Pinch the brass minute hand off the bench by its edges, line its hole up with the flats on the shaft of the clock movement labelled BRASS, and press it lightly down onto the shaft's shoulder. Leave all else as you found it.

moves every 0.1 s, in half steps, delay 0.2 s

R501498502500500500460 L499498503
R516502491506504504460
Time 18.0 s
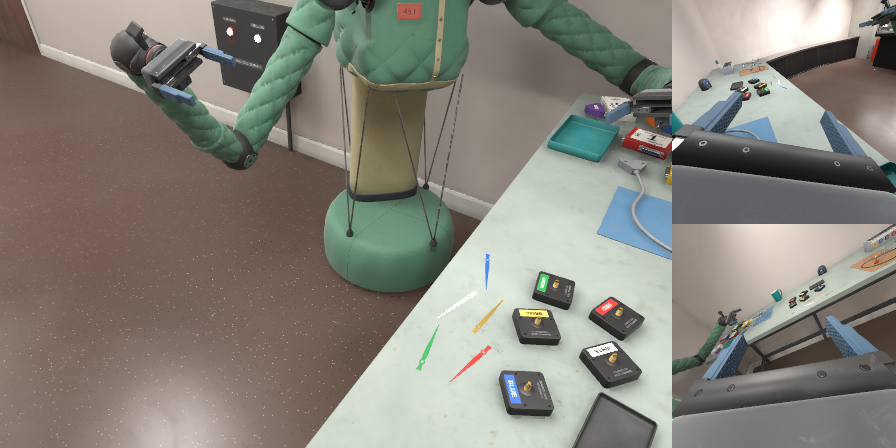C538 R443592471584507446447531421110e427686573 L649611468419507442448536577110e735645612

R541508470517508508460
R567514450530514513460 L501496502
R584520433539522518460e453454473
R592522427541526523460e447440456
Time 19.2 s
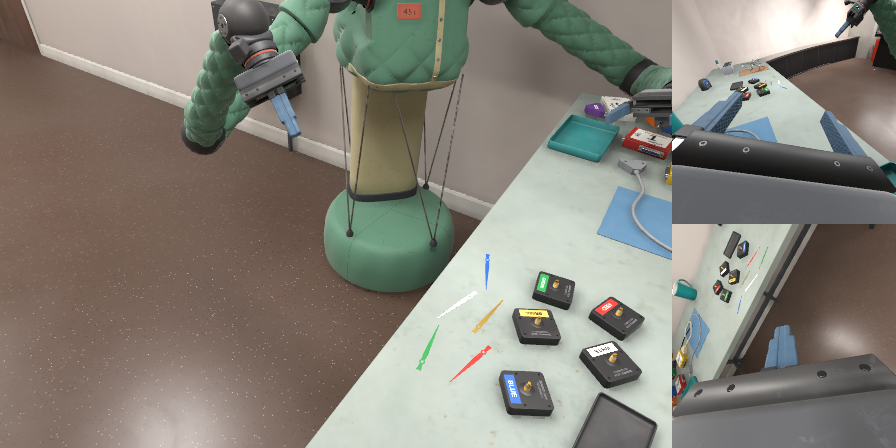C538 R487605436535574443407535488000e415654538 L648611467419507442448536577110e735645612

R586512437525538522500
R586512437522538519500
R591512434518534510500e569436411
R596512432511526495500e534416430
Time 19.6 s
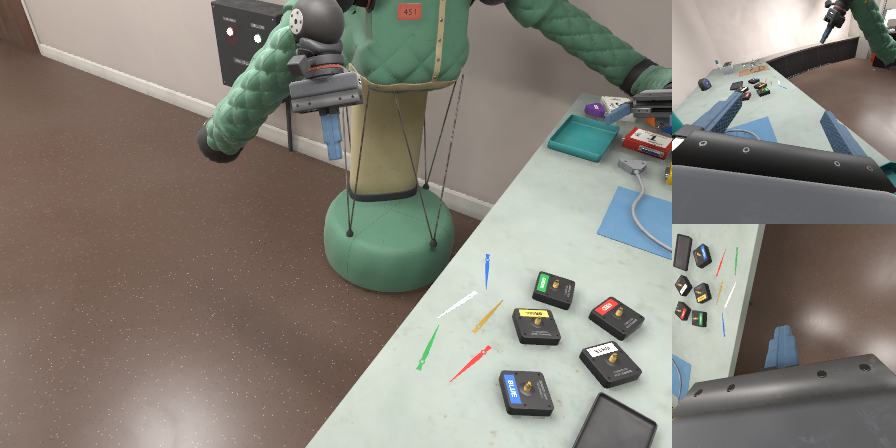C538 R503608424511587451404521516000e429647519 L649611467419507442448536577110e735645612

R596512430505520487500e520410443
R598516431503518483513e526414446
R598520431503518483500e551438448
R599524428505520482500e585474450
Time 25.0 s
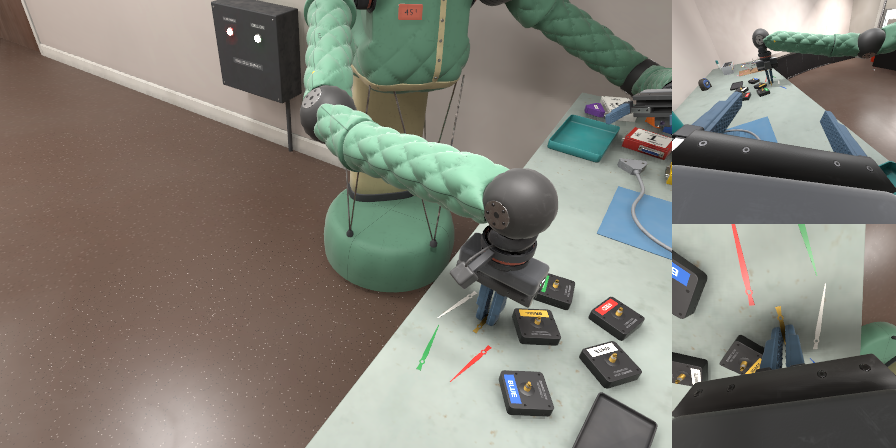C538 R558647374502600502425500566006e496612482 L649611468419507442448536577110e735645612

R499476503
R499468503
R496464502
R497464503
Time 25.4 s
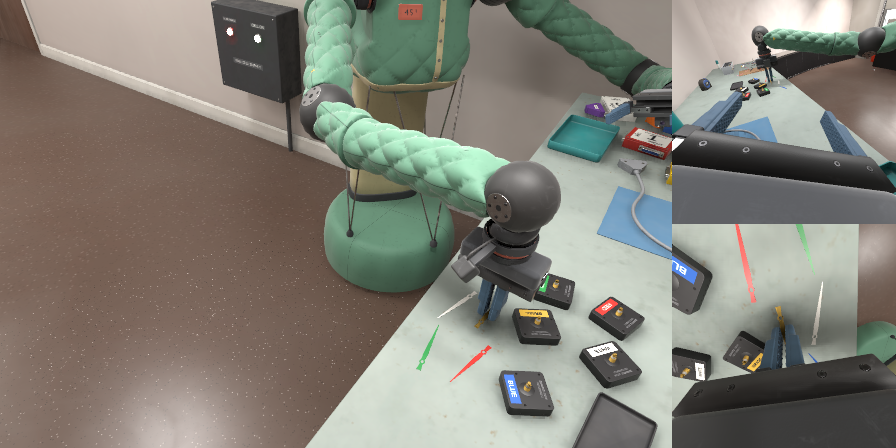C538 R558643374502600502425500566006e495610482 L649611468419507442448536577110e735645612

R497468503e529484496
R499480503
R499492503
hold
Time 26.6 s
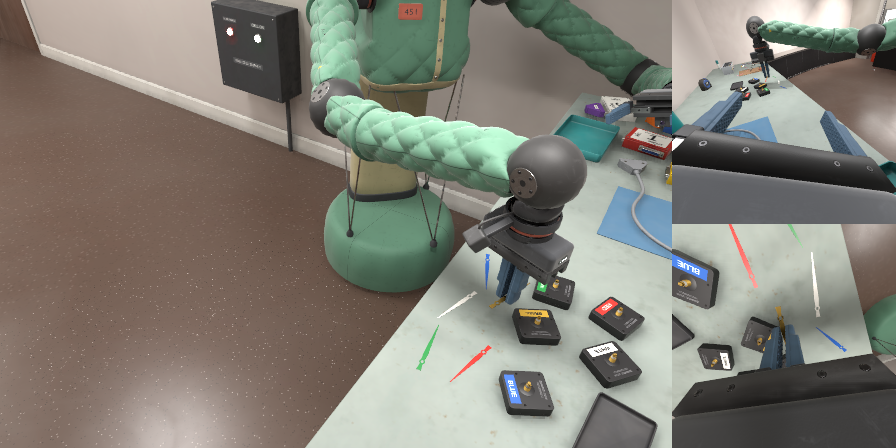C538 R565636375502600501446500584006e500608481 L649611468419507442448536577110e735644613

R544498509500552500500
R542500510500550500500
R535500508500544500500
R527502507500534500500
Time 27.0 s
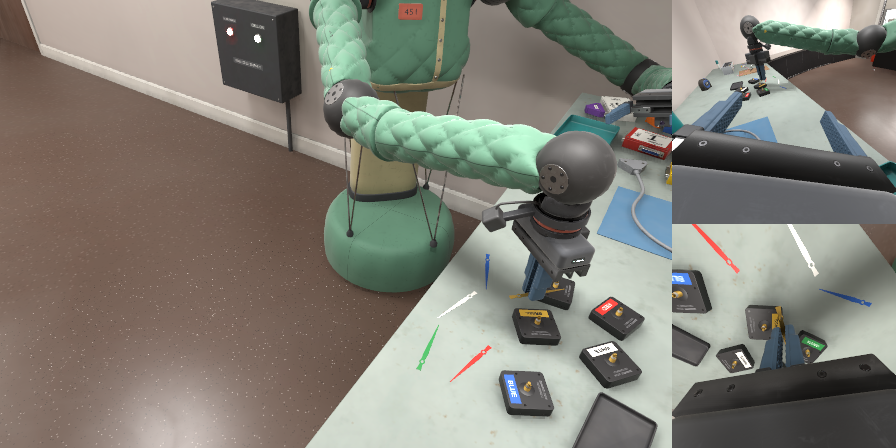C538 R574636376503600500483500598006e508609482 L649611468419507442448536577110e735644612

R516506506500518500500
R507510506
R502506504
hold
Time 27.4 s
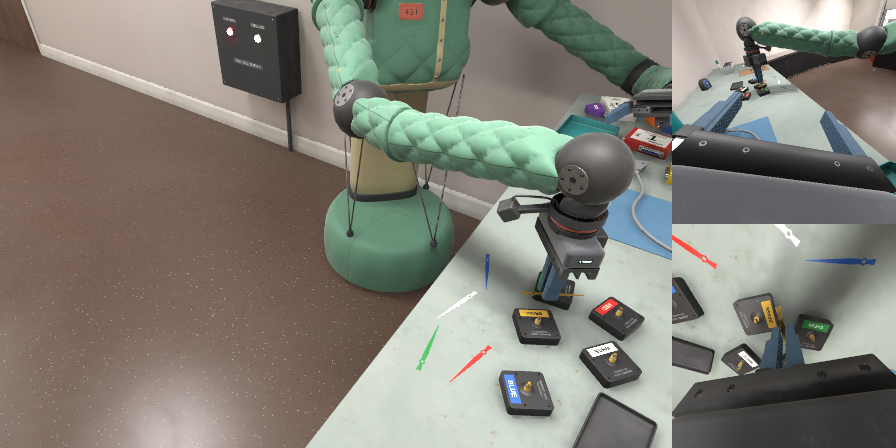C538 R580638377502600500504500600006e512610482 L649611468419507442448536577110e735644612

hold
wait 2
R497496484
R497498464
R497496460
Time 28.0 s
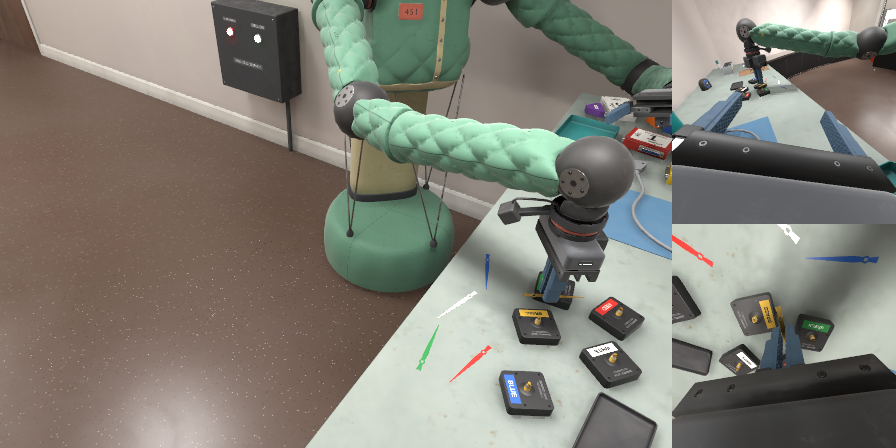C538 R580639377502600500503500600006e513610482 L649611468419507442448536577110e735644613

R493496466
R494494483 L499496503
hold
hold
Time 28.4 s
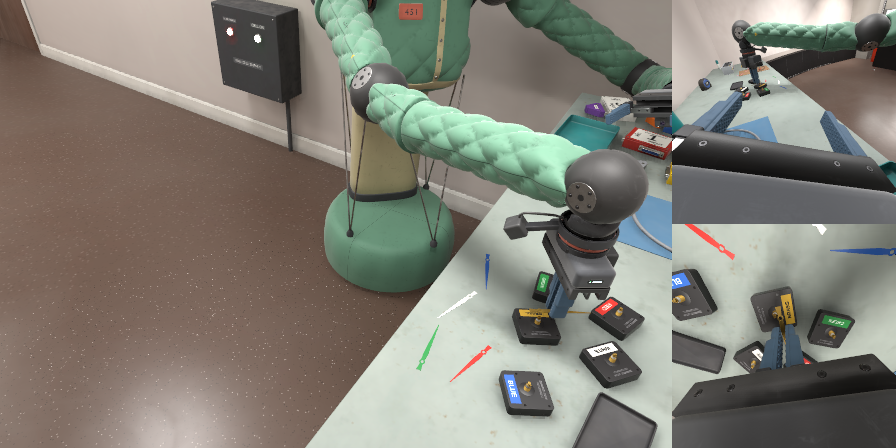C538 R580639369503600501503499600006e522599482 L649611467419507442448536577110e735644612

R496498506
L498498501
hold
hold
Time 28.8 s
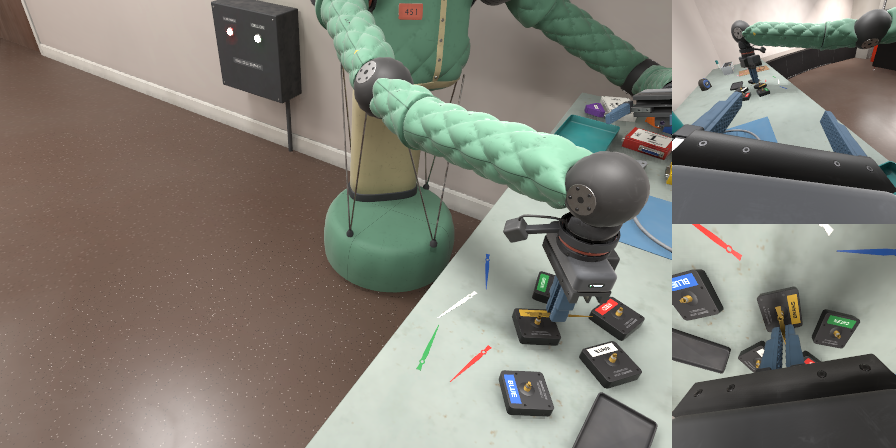C538 R580639368502600500503500600006e523598482 L649611468419507442448536577110e735644613

R498498505
R499500507
R499500507
R496502506
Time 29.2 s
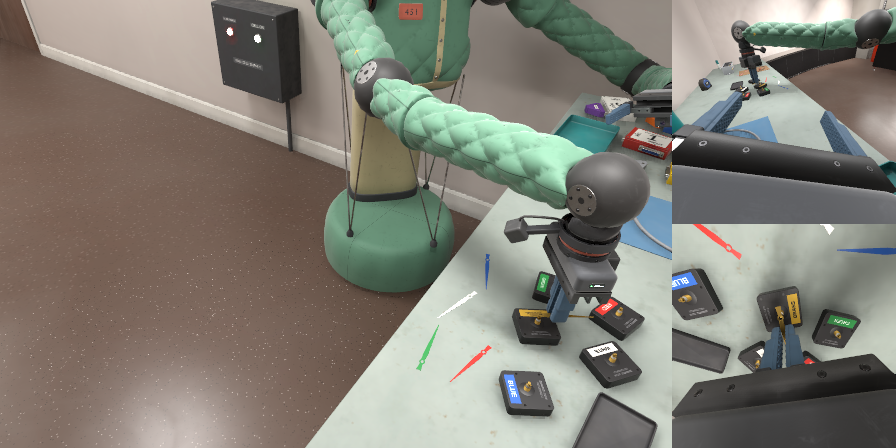C538 R580639368502600500503500600006e523598482 L649611467419507442448536577110e735644612

hold
R498500505
R498500505
hold
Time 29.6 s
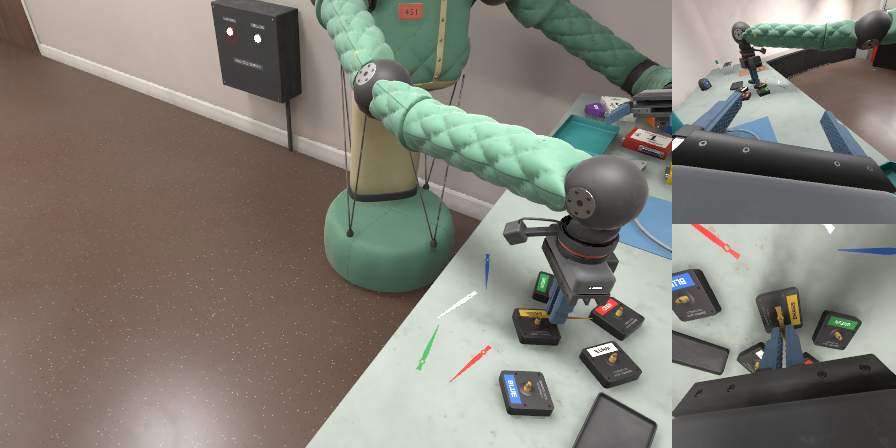C538 R580640368502600500503500600006e522598482 L649611467419507442448536577110e735644612

R496500506
R498502505
R498502505
R499500507
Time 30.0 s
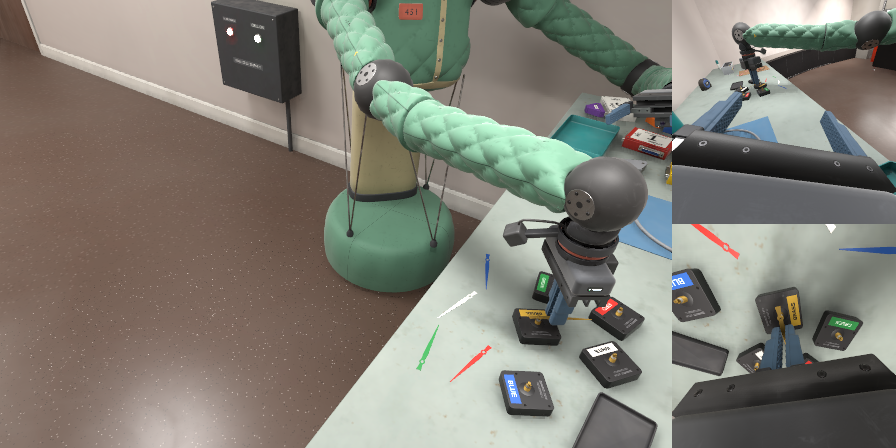C538 R580641368502600500503500600007e523599482 L649611467419507442448536577110e735644612

R497502508
R496500506
hold
R498494505
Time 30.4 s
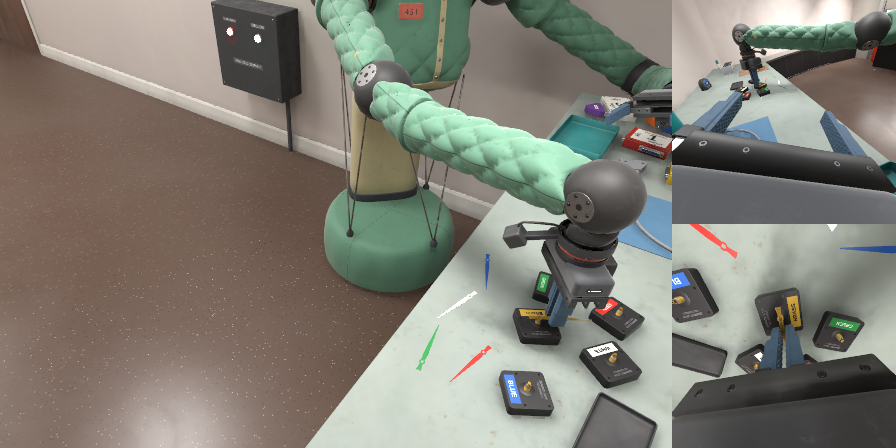C538 R580642368502600500503500600007e523599482 L649611467419507442448536577110e735644612

R496492506
hold
hold
hold
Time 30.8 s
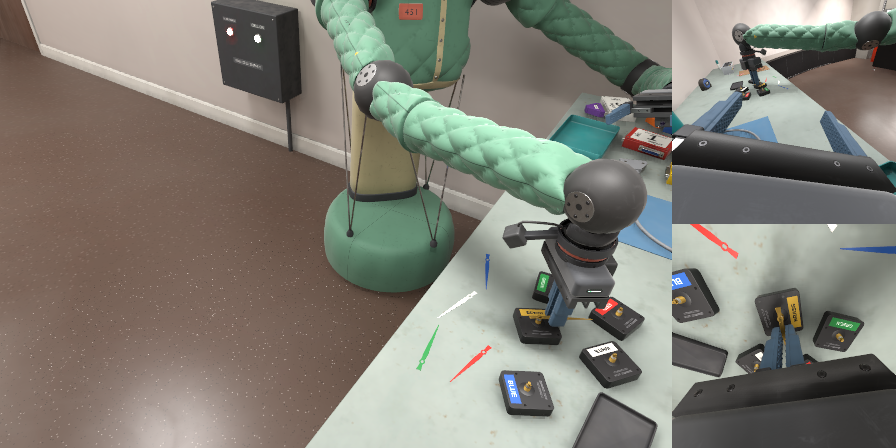C538 R580641368502600500503500600006e522599482 L649611467419507442448536577110e735644612

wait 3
R499494507
hold
R498496505
hold
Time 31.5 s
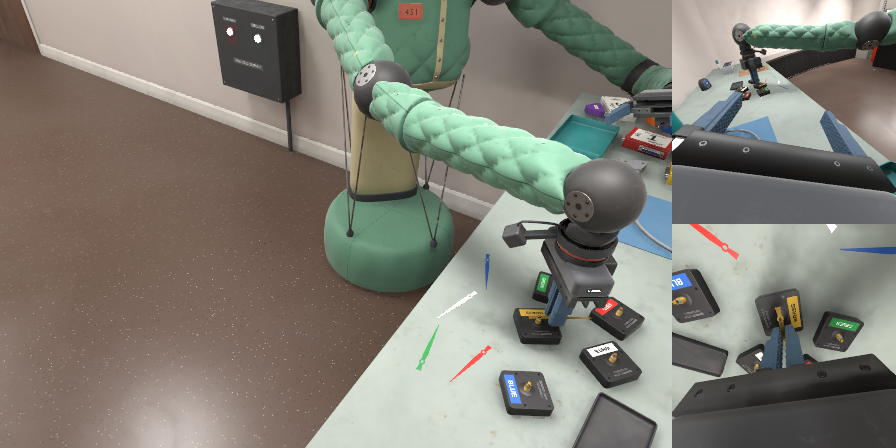C538 R580641368502600500503500600006e522599482 L649611467419507442448536577110e735644612

hold
hold
R498498505499500498512
hold
R496498506
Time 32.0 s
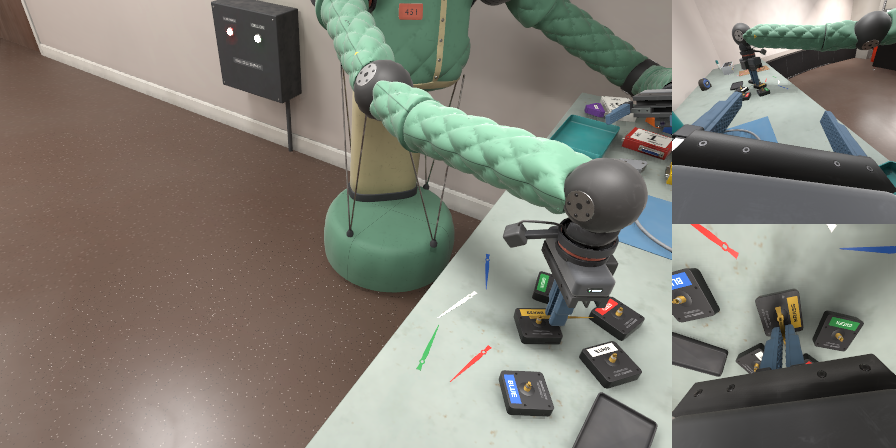C538 R580641368502600500503500600006e522599482 L649611467419507442448536577110e735644612

hold
R496492506
R497464508
R496434511495502498540
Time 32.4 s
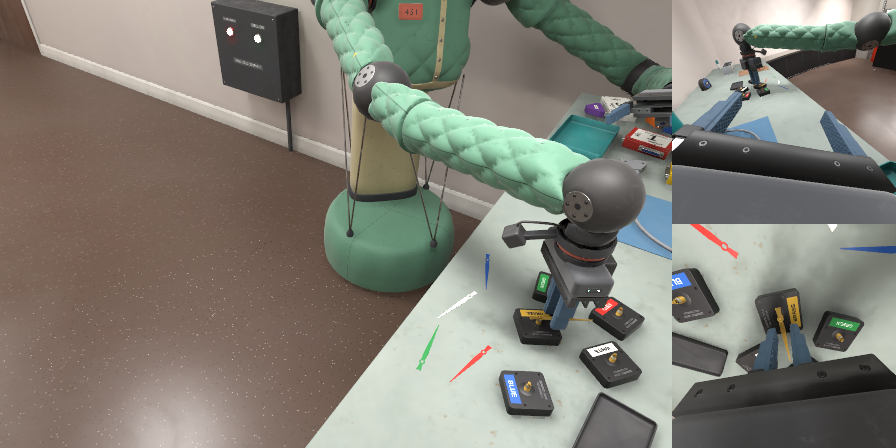C538 R580641368503600500503500600018e522599482 L649611467419507442448536577110e735644612

R494428516487502495540e477514497
R488440523480500496540
R488450527477500493540
R486440533472502491531e424536502
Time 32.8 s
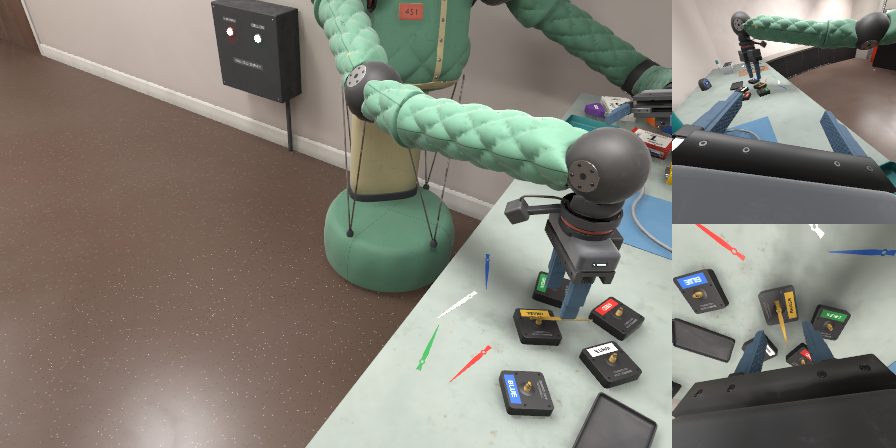C538 R579630370505600493504506600069e513604481 L649611468419507442448536577110e735645612

R484438538467502491500e414530504
R486442537470500492500
R490456531477500493500
R495474518488500497500
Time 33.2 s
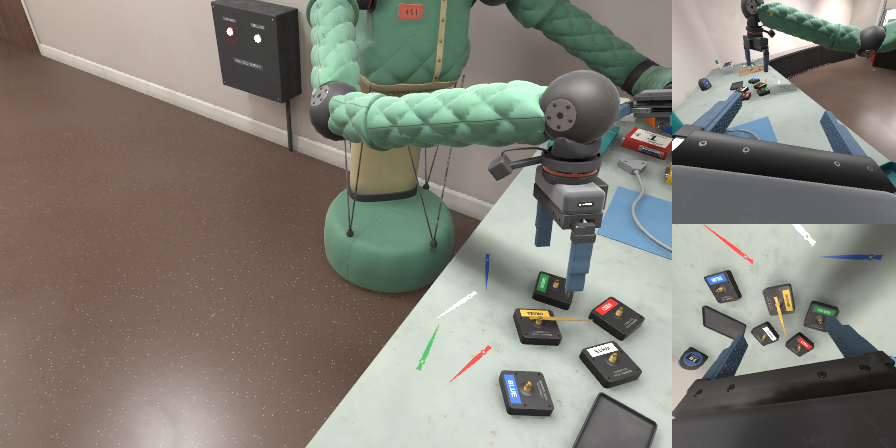C538 R577617377510595472506528596110e493613482 L649611467419507442448536577110e735645612

hold
hold
L499496503
hold
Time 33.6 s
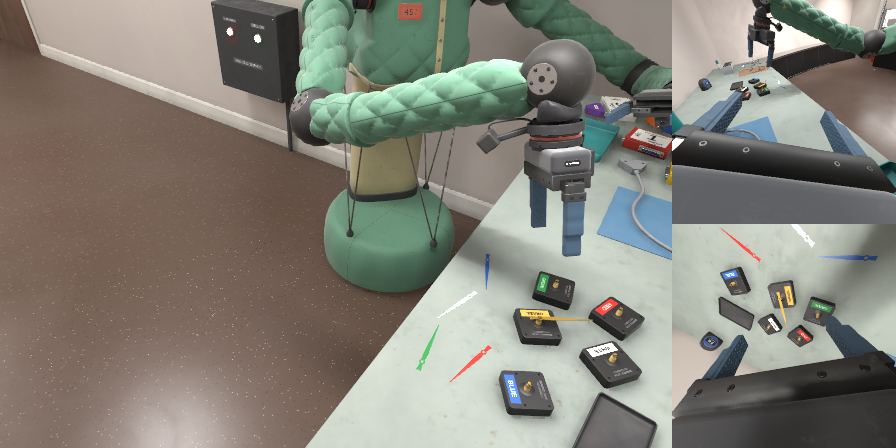C538 R576613380512593464506535593110e490614483 L649611467419507442448536577110e735645612

hold
L496496502
R498496501
hold
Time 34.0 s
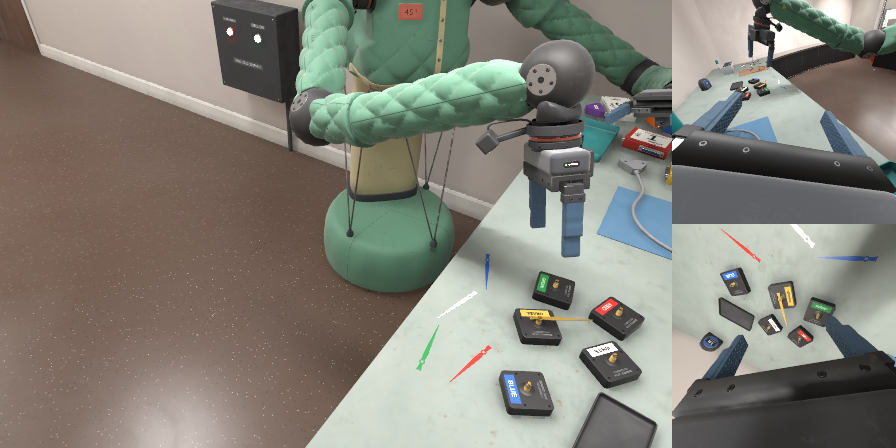C538 R576613380512593464506535593110e490614483 L649611468419507442448536577110e735645612

hold
hold
hold
hold
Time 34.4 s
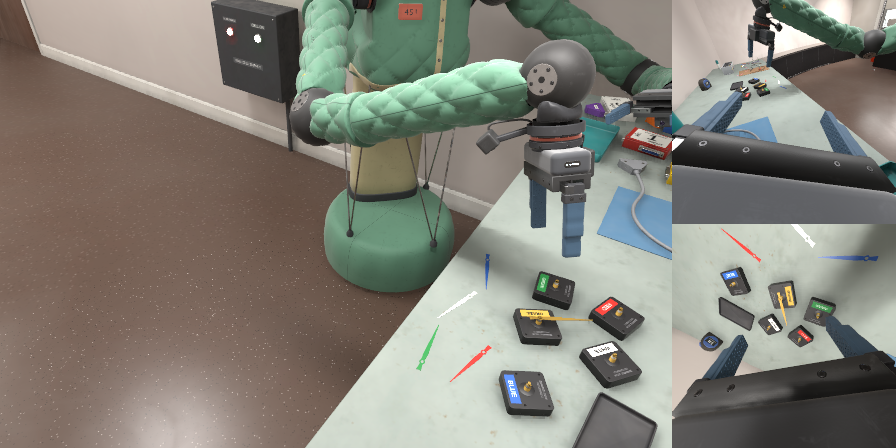C538 R576613379512593464506535593110e490614483 L649611467419507442448536577110e735645612

hold
hold
hold
L499496503
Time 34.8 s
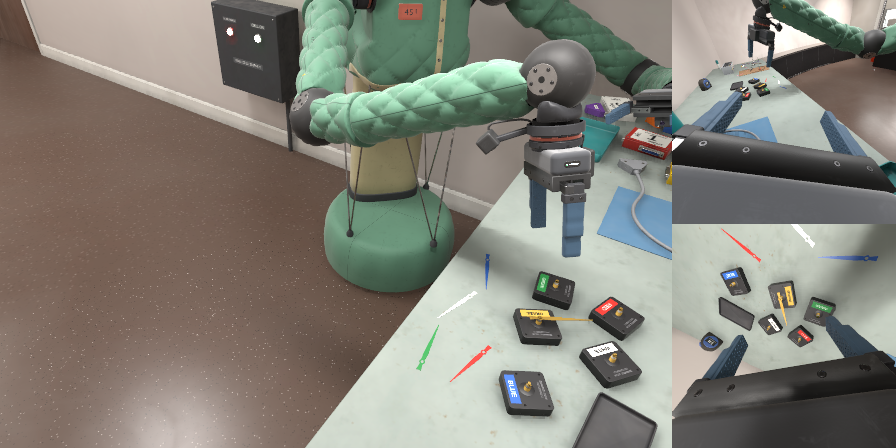C538 R576613379512593464506535593110e490614483 L649611468419507442448536577110e735645612

done
